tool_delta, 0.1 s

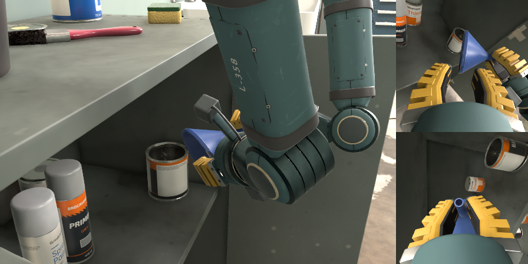R 77 275 630, -88 18 43, 30 93 22, 14. L 34 266 501, -29 43 85, 80 -37 47, 35. Camera 524, 0 41 91, 100 0 0

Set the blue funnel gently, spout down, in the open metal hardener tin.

R500500500500500500497 L501500519500500500499
